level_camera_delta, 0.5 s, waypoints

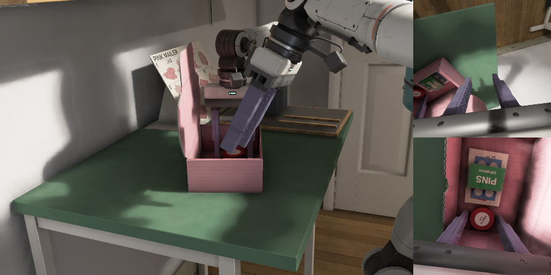R 47 382 972, -1 100 0, -99 -1 11, 68. L 39 255 697, -46 89 4, -41 -18 -89, 50. Camera 1200, -2 33 94, 100 5 0

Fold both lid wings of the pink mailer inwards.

R502454497500500500497 L481499515508512500507
